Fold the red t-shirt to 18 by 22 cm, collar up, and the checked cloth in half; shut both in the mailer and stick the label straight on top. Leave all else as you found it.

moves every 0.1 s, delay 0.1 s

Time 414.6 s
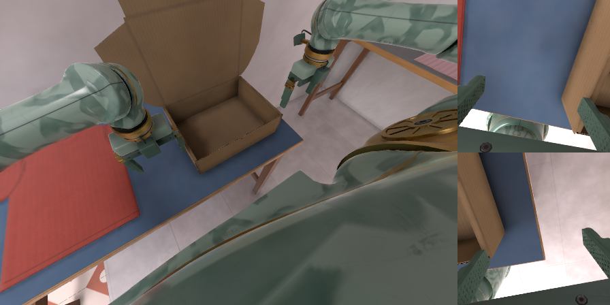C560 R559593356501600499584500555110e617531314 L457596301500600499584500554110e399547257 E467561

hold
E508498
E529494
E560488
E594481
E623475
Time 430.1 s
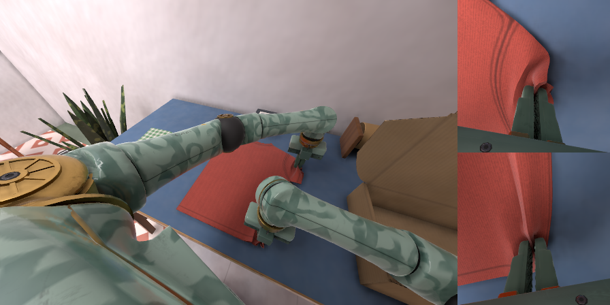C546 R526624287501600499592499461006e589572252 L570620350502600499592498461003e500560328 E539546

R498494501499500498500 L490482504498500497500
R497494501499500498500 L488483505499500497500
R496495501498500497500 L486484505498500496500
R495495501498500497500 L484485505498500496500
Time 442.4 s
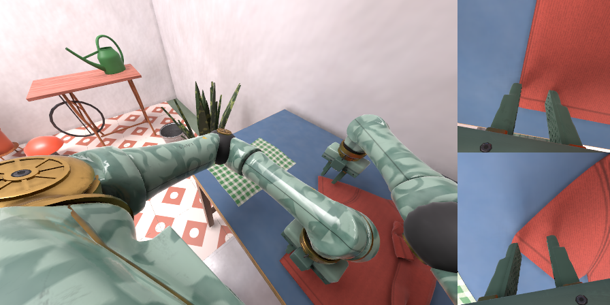C546 R594620335500600500559500419032e573553266 L546620273500600500559500419030e496570327 E539546

R500507499 L501508499
R500510498 L500510499
R500509498 L500509499
R500505499
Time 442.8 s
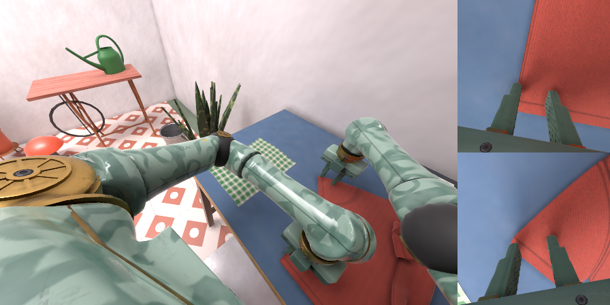C546 R594622334500600500559500419032e572554266 L546622273500600500559500419030e496572326 E539546

R500501499 L500502499
hold
hold
hold
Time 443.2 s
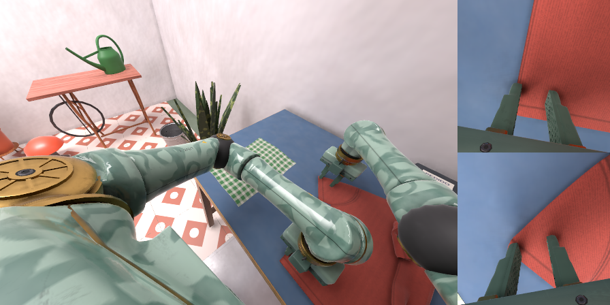C546 R594624334500600500559500419032e572554266 L546624273500600500559500419030e495574325 E539546

hold
R500500499
R500501499 L500501499
R500502499 L500502499
R500503499 L499502500
L499502500500500500497
R500501500500500500497 L499503500
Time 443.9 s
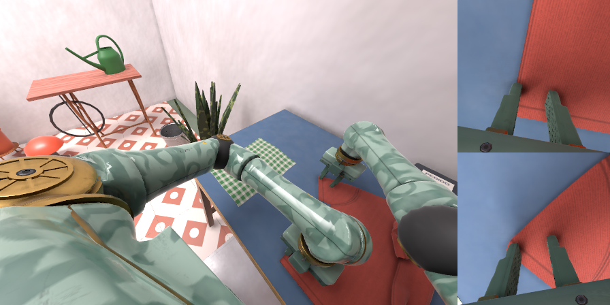C546 R594625334500600500559500419032e572555266 L546625273500600500559500419030e495574325 E539546

hold
hold
R499500500
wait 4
R500499502502500497490e519516489
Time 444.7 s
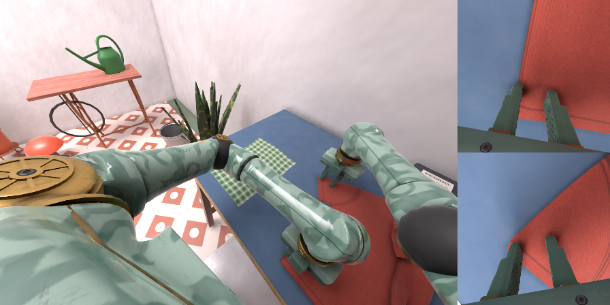C546 R594625334500600500559500419029e572555266 L546625273501600500559500419027e495574325 E539546

R500499501504500494500
R502498499506500493509
R500499498505500494500
R499499499503500496500
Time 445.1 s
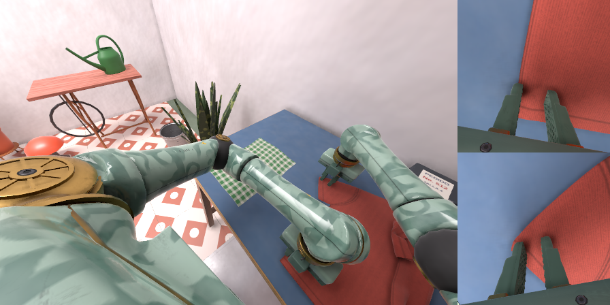C546 R594625334507600505560500420022e581563260 L546625273501600500559500419027e495574325 E539546

hold
hold
hold
hold
hold
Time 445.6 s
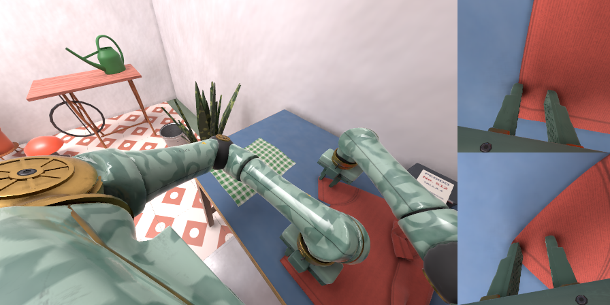C546 R594625334510599507560500420029e584566258 L546625273501600500559500419027e495574325 E539546

R500500500
R500501500
R500502500
R500503500 L500503499
R501504500
L499502500
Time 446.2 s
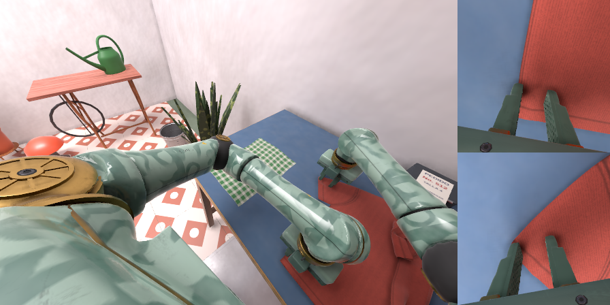C546 R594625334510599507560500420029e584566258 L546625273501600500559500419026e495575325 E539546

R501503499501500500496 L500502500500500501497
L500503499
R502503498500500500495 L501503498500500501494
R502503498
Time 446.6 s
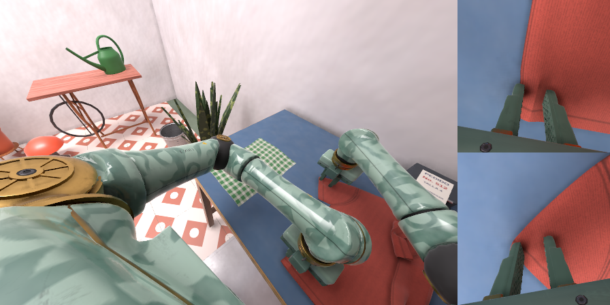C546 R594625334510599508560500420021e584566258 L546625273500600500559500419020e495574325 E539546

R502503498500500500496 L500502499500500500496
R502503497 L501502498
R502503497500500500495 L501503498500500500495
R503503496 L501502498
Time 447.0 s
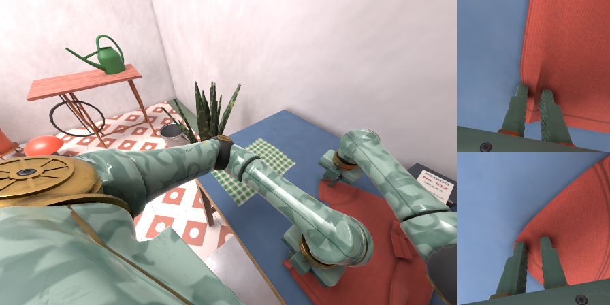C546 R594625333510599508560500420013e585567257 L547625272501600500559500419012e496574325 E539546

R502503497500500500497 L501502498500500501497
R502503497
R502503497500501500497 L501502498500500500497
R503503496 L501502497
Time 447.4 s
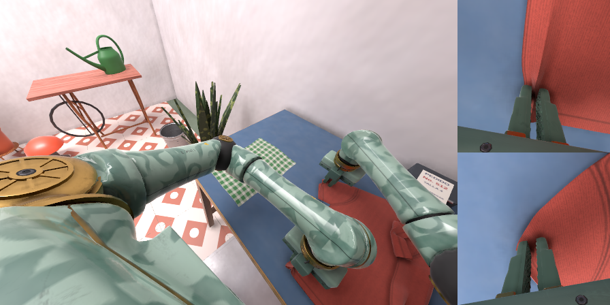C546 R595625333510599508560500420003e586567256 L547625271500600500559500419004e497574324 E539546

R503503497499500500495 L501503497
R503504497 L501502497
R502504497 L501502497
R502503497
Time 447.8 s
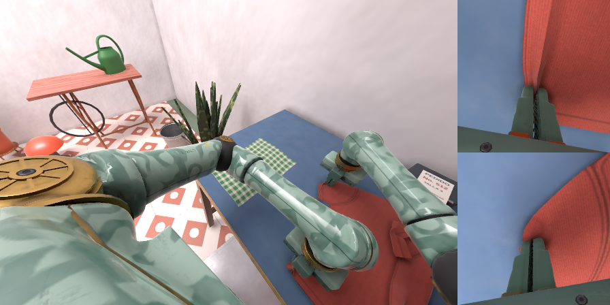C546 R595625332510599508560500420002e587567255 L548625271500600500559500419004e497574324 E539546

hold
hold
R502504498
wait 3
R503499497500500500500 L501501499
R503494496 L501499498500500501500
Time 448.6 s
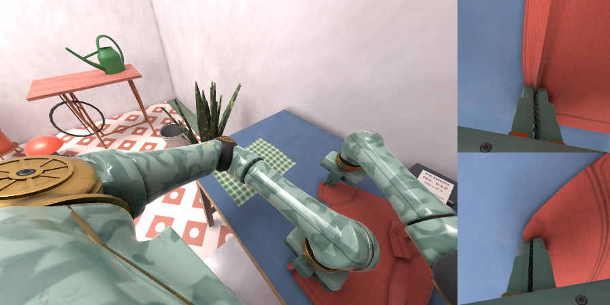C546 R595625332510599508560500420002e587567255 L548625271500600500559500419004e498574324 E539546

R504487495500500502500 L501497498
R503480494501500502500 L500495498501499501500
R504478493501500502500 L500493498501499501500
R505478491501500503500 L501492498502500501500
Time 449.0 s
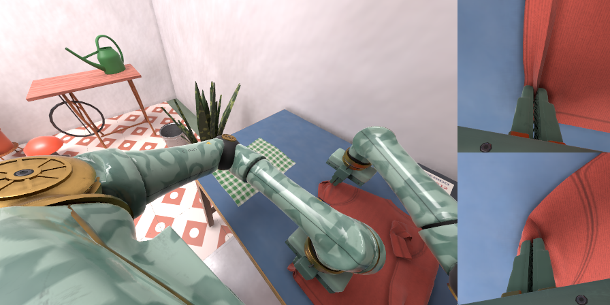C546 R597619330508599509560502420002e591567253 L548623270499600501560502420004e499573323 E539546

R507479490501500504500 L502493498502500501500
R508480489502500503500 L502494497502500502500
R509480487502500503500 L502494496502500502500
R510480485502499504500 L502493496502500502500
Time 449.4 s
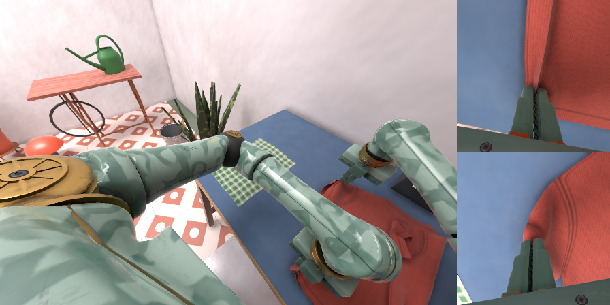C546 R600611326504599512560507420002e597566248 L549621269497600504560505420004e502569323 E539546

R511482483502499504500 L502494496502500502500
R512484483502500504500 L503495495503500502500
R512487482502500504500 L503496495503500502500
R513490482503499504500 L503496495503500502500
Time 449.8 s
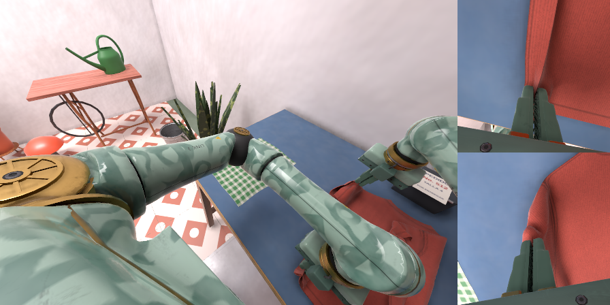C546 R604605320499599514560512421002e604565241 L550619268494600507560509420004e506565320 E539546

R513495482503499504500 L503497495503500502500
R513498482503500504500 L503498494503500502500
R513498481503500504500 L504499495502500502500
R513498480503500504500 L504499494502500502500
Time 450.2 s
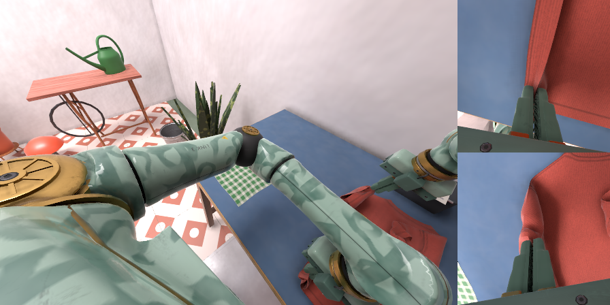C546 R610602312493598519559520422002e610566233 L551618265491599512559515421004e511561317 E539546

R514499479503500503500 L503498494503500502500
R514499480503500503500 L503498494503500502500e508498490
R514499480503499504500 L504499494503500502500
R514500481503499504500 L504500494502500502500
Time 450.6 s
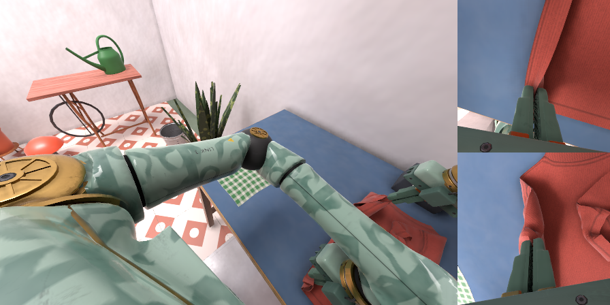C546 R616601304488596524558526423002e614568223 L553617263488598515559519421004e514559313 E539546

R514502481503500504500 L504500495503500501500
R513505482503500504500 L503501495503500501500
R512509482503500504500 L503502494503501502500
R512511482503500504500 L503503495502500502500
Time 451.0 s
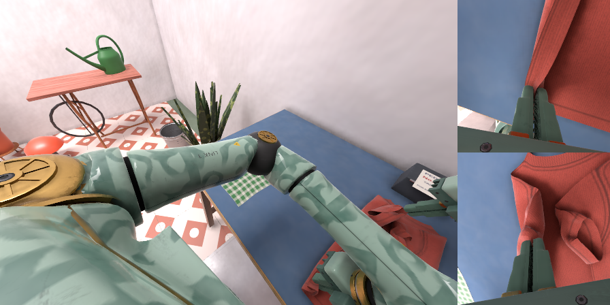C546 R622603296482594528557533425002e617570214 L555617261486597519558524422004e518558309 E539546

R512514483503500504500 L503504495502500502500
R511515485503500504500 L503504496503500502500
R510516486504500504500 L502504495503500502500
R509516487504500503500 L502505496503500502500
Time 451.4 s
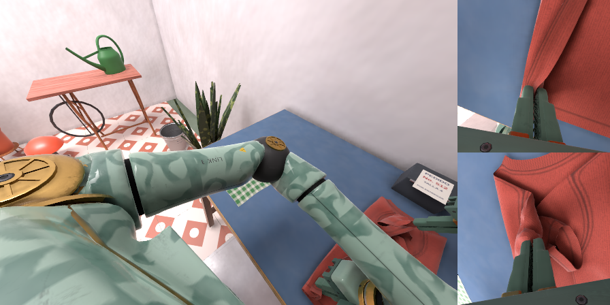C546 R627609289476592532555540426002e617574206 L556619259483596523557529423004e520558304 E539546

R508516488504500503500 L502505497503500502500
R507516491504500502500 L502505497503500502500
R505513493503500502500e495511493 L501504498
R503510495502501501500 L500503498501500501500
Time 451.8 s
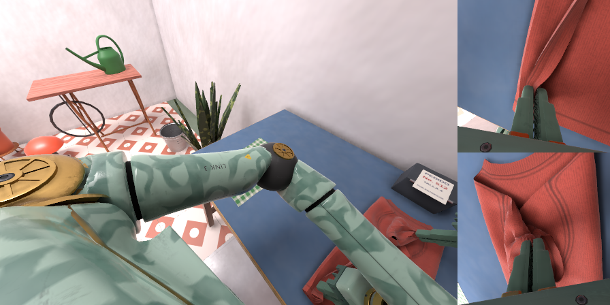C546 R630616285473589537553546429002e616577200 L557621258480594527556533424004e523558300 E539546

hold
R500501499 L500500499
hold
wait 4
R502501497
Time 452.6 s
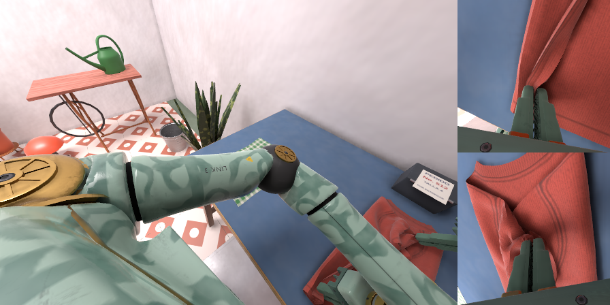C546 R631618284472588538552547429002e615580198 L557622257479594527556534425004e523558299 E539546

R503502494
R504502492
R504501492
R504501493
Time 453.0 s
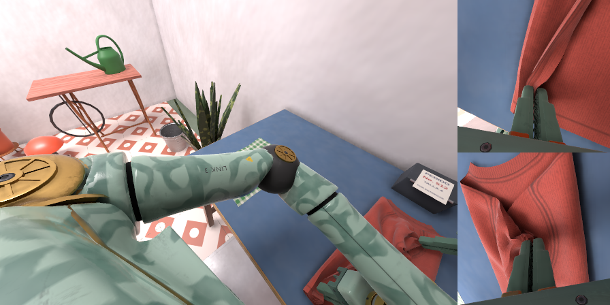C546 R632619282472588538552547429002e615580197 L557622257479594527556534425004e523558299 E539546

R504502493
R502501495500499500500
hold
R500500500500500500500
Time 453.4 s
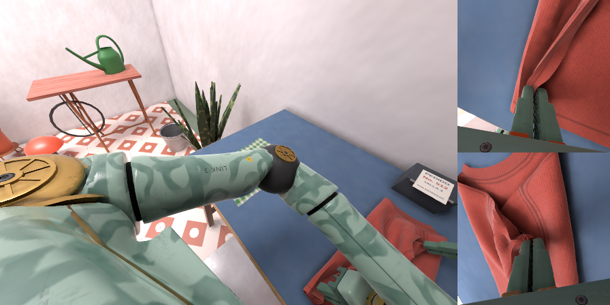C546 R633619279472588538552548429002e615580195 L557622257479594527556534425004e523558299 E539546

R500500500
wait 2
R498497502
R497494504
R495492507
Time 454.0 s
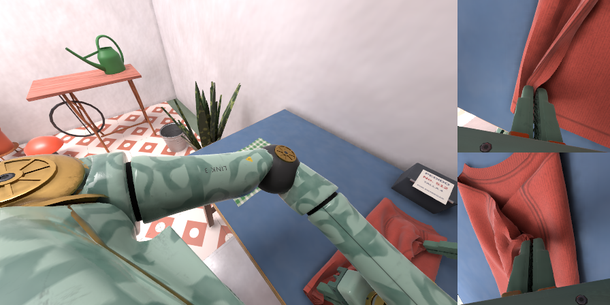C546 R633619280472588538552548429002e615580195 L557622257479594527556534425004e523558299 E539546

R494490509
R493489511
R492489512
R490489513
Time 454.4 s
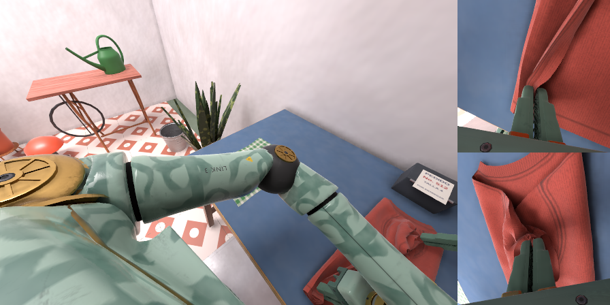C546 R631615283472588538552548429002e615578198 L557622257479594527556534425004e523558299 E539546

R489489514
R489490514
R489491515
R491493512
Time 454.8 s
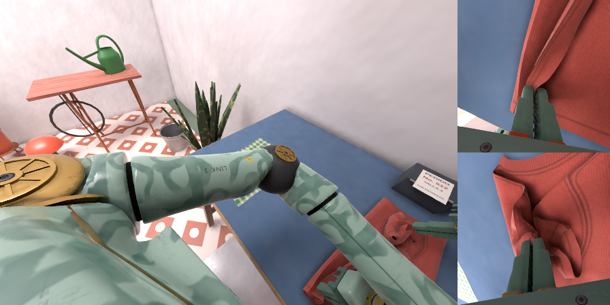C546 R627611290472588538552547429002e616577202 L557622257479594527556534425004e523558299 E539546

R494496506
R500503498502500501500
R505508493503500502500
R507512490503500503500
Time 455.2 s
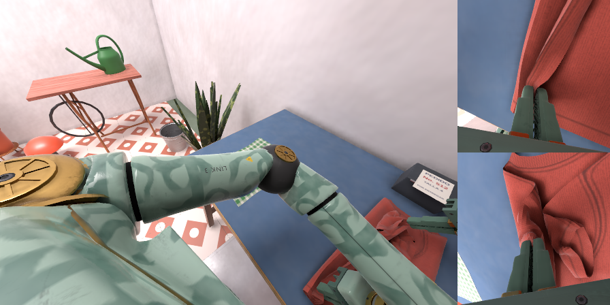C546 R625611291471587540552549430002e615577204 L557622257479594527556534425004e523558299 E539546

R507513489503500502500
R507513490503500501500
R506512492502500501500
R503509495501500501500
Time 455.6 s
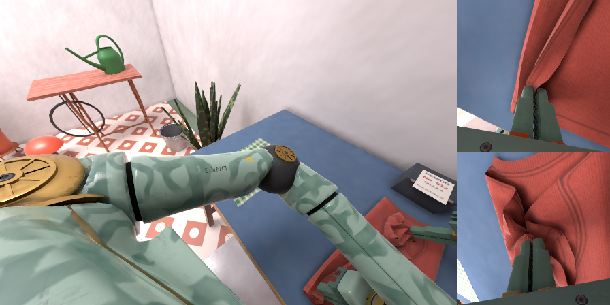C546 R628616287469585543550553432002e614580200 L557622257479594527556534425004e523558299 E539546

R502507497501500501500
R501503498
hold
hold
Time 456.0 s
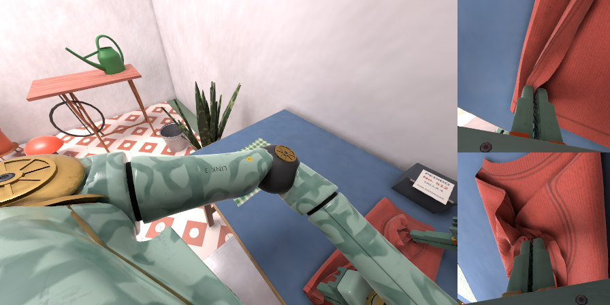C546 R629619286468584544550555433002e614581198 L557622257479594527556534425004e523558299 E539546

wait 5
R502500497 L500500499
R504501493499500499500
R506501491498500499500 L501501498499500499500
R506500492498500499510 L501501497498500499506
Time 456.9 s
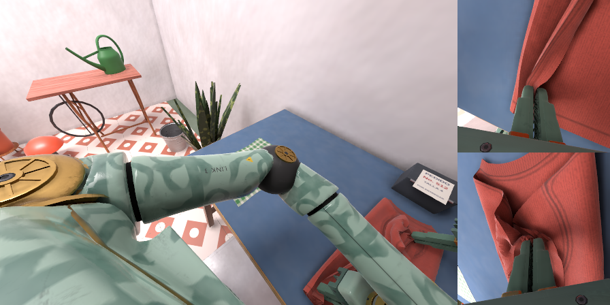C546 R630619285468584543550554432002e614581197 L557622257479594527556534425004e523558298 E539546

R504499494499500499507 L502499497498500499500
R502499495500500499505 L502498497498500498512
R502498496 L502497497498500498500
R502498497500500500510 L502498497498500498509
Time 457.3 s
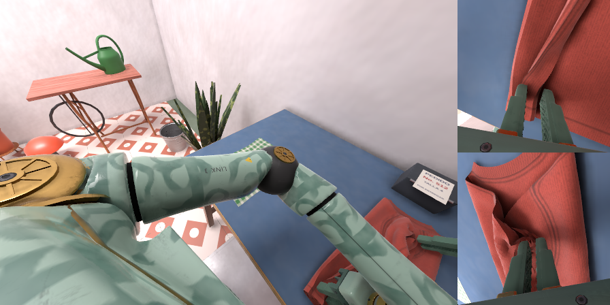C546 R632619282469585542551552431014e614580196 L558622256481595524557531424017e523559299 E539546

R502498497 L503498496498500498500
L502498496498500498500
R501499498 L501498497
hold
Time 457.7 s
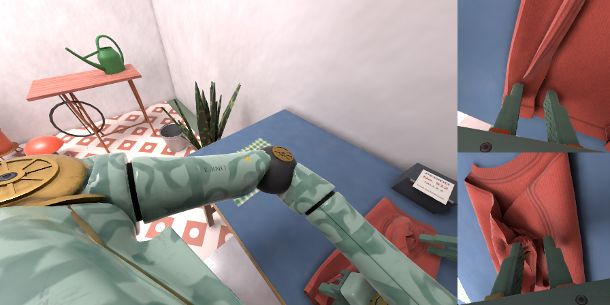C546 R633619281469585542551552431024e615580195 L559621255484596522557527423026e522559299 E539546

R502499496499500499500 L502499497499500499500
R505498492498500498500 L504498494498500498500
R508497489496500498500 L506496491496500498500e499506497
R508496488495500497503e502496498 L507495489495500497503
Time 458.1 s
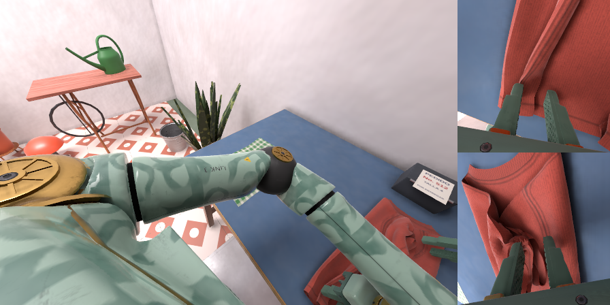C546 R634618279470586541551551431024e615579194 L560621253485597520558525422026e522560299 E539546

R507495489495500496500 L506493491495500496500
R505493492494500495500 L504491493495500496500
R503491495493500495500 L503489496495500496500
R501490497493500495500 L502488497495500496500
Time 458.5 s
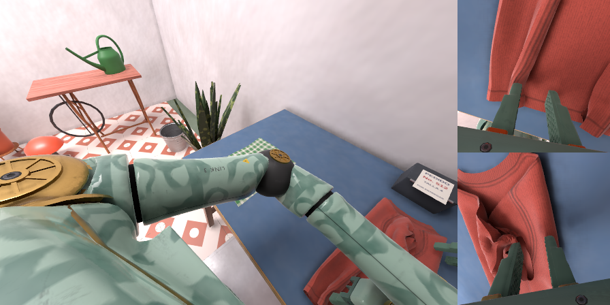C546 R637617275475591534554543427027e616577193 L563618250490599513559517421029e522561299 E539546

R501488498493500495500 L502486499495500496500
R502486498493500495503 L502485499496500497500
R502484498493500495500 L502482499496500497500
R501483498493500495500 L502481500496500497500
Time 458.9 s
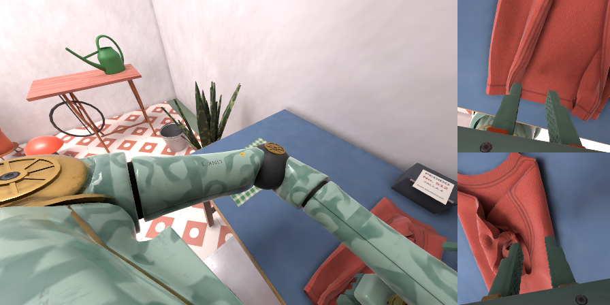C546 R638612274482595525557531424029e618572196 L564612249495600506559508420029e521560302 E539546

R501482499493500495500 L502481500497500497500
R501483499493500495500 L502482500497500498500e499494504
R502486499495500496500 L502484500e499496503
R501489499496500498500 L501488500499500499500e500496502
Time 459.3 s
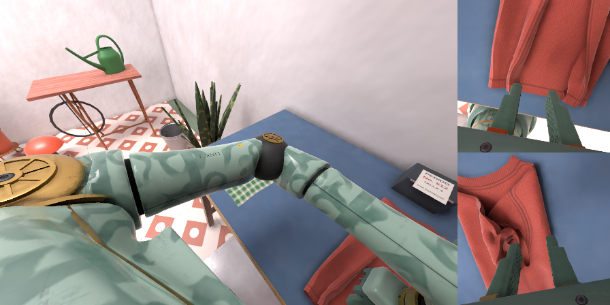C546 R639605274489598515558519421030e621567199 L565605249499600501560502420029e520557305 E539546

R500494499498500499500 L501494500
R500497500
hold
hold
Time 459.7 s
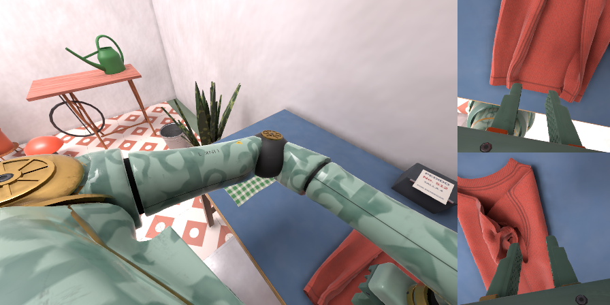C546 R640602273491599512559515420030e621565200 L566602249500600500560500420029e520556306 E539546

L499499500
hold
hold
R498500500
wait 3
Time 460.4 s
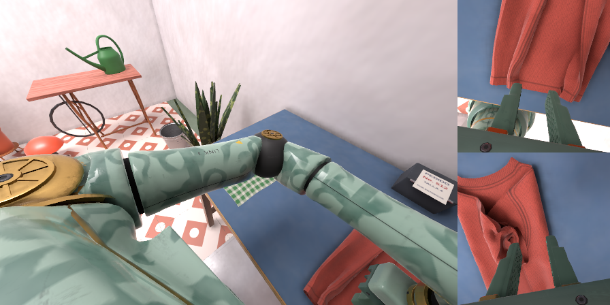C546 R639602274491599512559515420030e621565200 L566602249500600500560500420029e520555306 E539546

R499499501 L499500501
R497499505 L498500503 B499498498
R494499511500499500500 L495500507499499500500 B499496494
R492500515500498500500 L493499510500498500500 B498494491
R490500520500497500500 L492499514500497500500 B497492488
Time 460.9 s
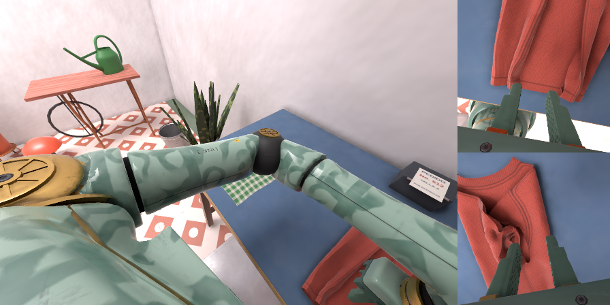C546 R638602277491599512559515421030e621565203 L564602251500600500560500420029e519556308 E539546

R487499524500497500500 L490500517500497500500 B496490485
R485498528500497500500 L488500519500497500500 B496488482
R483499531500496500500 L486500521500496501500e485501520 B495487481
R481499534500496500500 L485499522500496501500e484501520 B495486479
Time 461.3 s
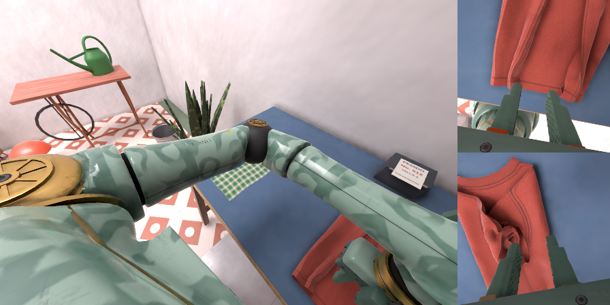C546 R632602287490599511563515424030e619565213 L560602259500600500564500423029e514555315 E539546

R479500534501496500500 L483499523500496500500e482500521 B495485478
R478499535501496499500 L483499524500496500500e480499522 B495485477
R477500535501495499500 L483500524500495500500e480499520 B494485477
R477499535500495500500 L482500524501495501500e479499520 B494485478
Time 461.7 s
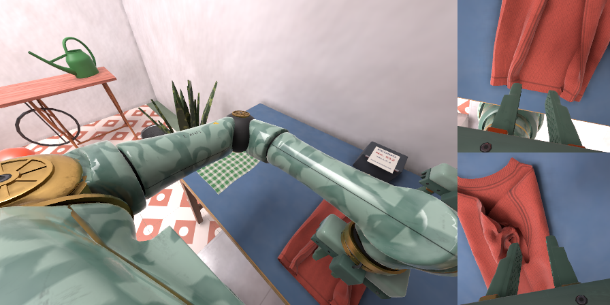C546 R624602302490599511568514428030e614564227 L553602269500600499569499427029e506555324 E539546

R477499532500496500500 L482500522501496501500 B495485479
R478499530501496500500 L483500521500496500500 B495486479
R481500527501497500500 L484500518500497500500 B495487481
R482499524500497500500 L485499516500497500500 B496488483
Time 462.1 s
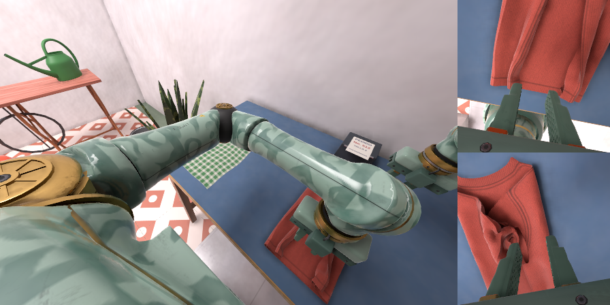C546 R614602315489599510572515432030e607562240 L546602278500600500573500432029e497555332 E539546

R484498520500497499500 L488499513500497501500 B497490486
R487499516 L491500511 B497492489
R490499512501499500500 L493500508500499500500 B498495492
R493499507 L495499504500499500500 B499497495
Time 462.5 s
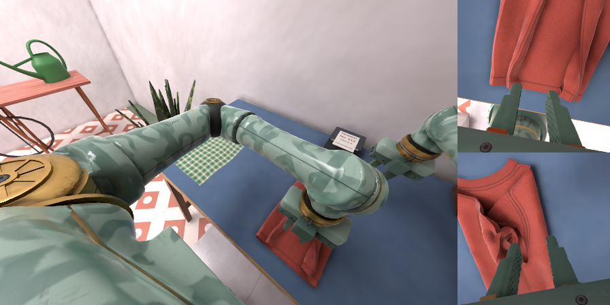C546 R608602323489599509574514435030e601559247 L542602283500600499575500434029e491554336 E539546

L497499502
hold
hold
hold
E498500
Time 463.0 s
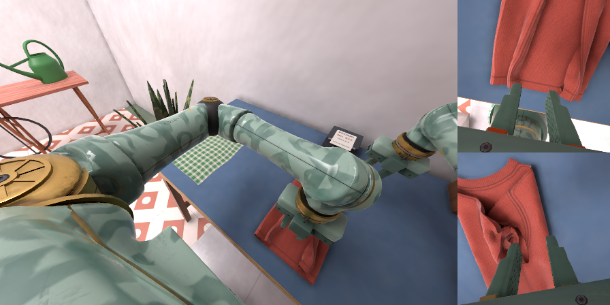C546 R608602324489599510574515435030e600559248 L541602284500600499576500435029e490554336 E539546

E480501
E449504
E414506
E388508
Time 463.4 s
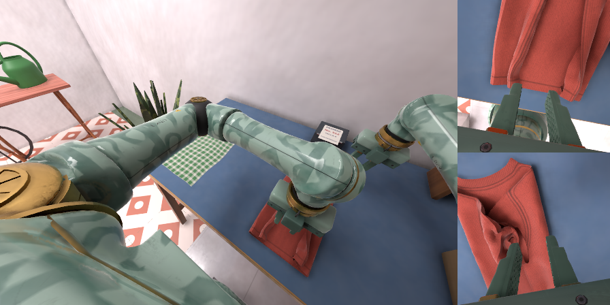C546 R597602335488599509581515443030e598559259 L535602288500600499582500443029e479554334 E533546

E381509
E393508
E424506
hold
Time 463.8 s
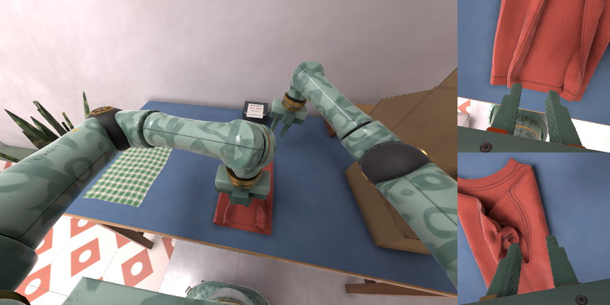C548 R541601368485599502598515486030e576558300 L507601298500600499599500487029e436553314 E506548

hold
hold
hold
hold
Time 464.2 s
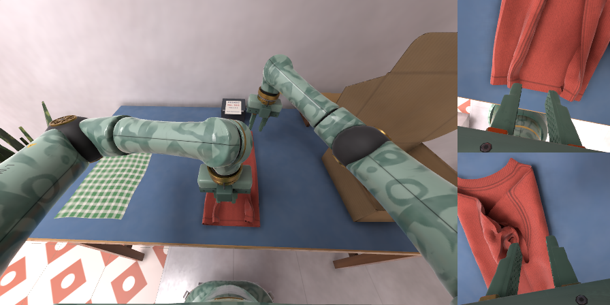C549 R527601371485599501599515496030e569558307 L501601298500600499600500497029e428553307 E500549

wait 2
L499500500500503500500
L498500500500506499503
L496500499500509498500
L495500499501512498500
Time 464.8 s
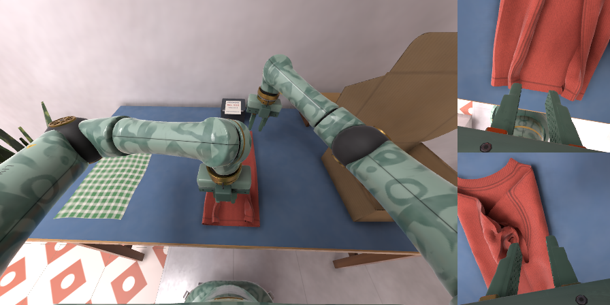C549 R527601371485599501599515496030e569558307 L500601298500600499600499493032e428554307 E500549

L495500500501514498500
L495500500501515498500
L494501500501516498500e492512495
L494502499501516498504e492514494
